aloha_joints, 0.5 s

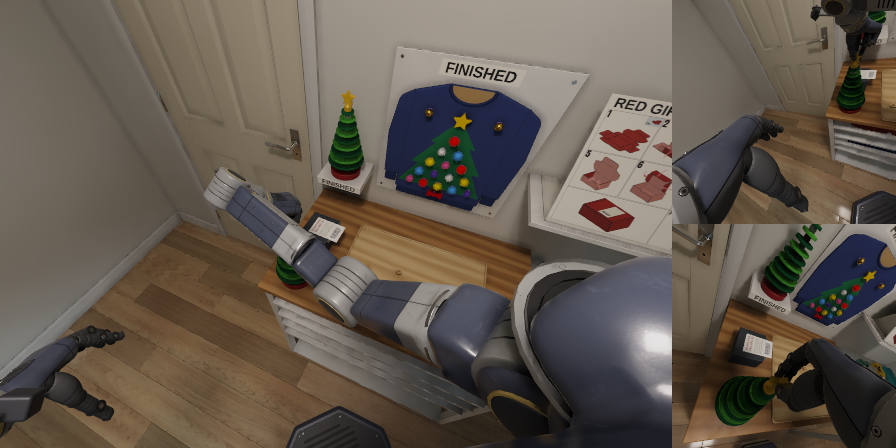R joints -22 53 -10 47 -30 -103 92, 601 -82 284, 0 0 -100, 35 -94 0, 5, tips 13 37 123, 23 55 125, 5 58 125, -10 42 56, -22 42 51. L joints -63 -44 89 134 61 -81 14, 331 272 366, 0 -26 -97, -100 0 0, 96, tips 15 12 123, 21 -106 124, 4 -106 125, -13 -107 122, -28 -104 102. Torso joints 818. Base. Head -22 50. Camera 102 -28 855, 60 -24 -77, -37 -93 0
[-1.096, -0.776, 1.559, 2.343, 1.065, -1.409, 0.238, 1.00, 0.015, 0.012, 0.123, 0.021, -0.106, 0.124, 0.004, -0.106, 0.125, -0.013, -0.107, 0.122, -0.028, -0.104, 0.102, -0.387, 0.926, -0.175, 0.816, -0.519, -1.794, 1.601, 0.05, 0.013, 0.037, 0.123, 0.023, 0.055, 0.125, 0.005, 0.058, 0.125, -0.010, 0.042, 0.056, -0.022, 0.042, 0.051, 0.818, 0.000, 0.000, 0.000, -0.384, 0.872]

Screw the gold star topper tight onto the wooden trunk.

[-1.090, -0.776, 1.558, 2.346, 1.067, -1.409, 0.236, 1.00, 0.015, 0.012, 0.123, 0.021, -0.106, 0.124, 0.004, -0.106, 0.125, -0.013, -0.107, 0.122, -0.028, -0.104, 0.102, -0.387, 0.943, -0.174, 0.834, -0.520, -1.825, 1.586, 0.12, 0.013, 0.032, 0.124, 0.023, 0.058, 0.125, 0.005, 0.063, 0.126, -0.010, 0.042, 0.056, -0.021, 0.041, 0.051, 0.818, 0.000, 0.000, 0.000, -0.383, 0.872]
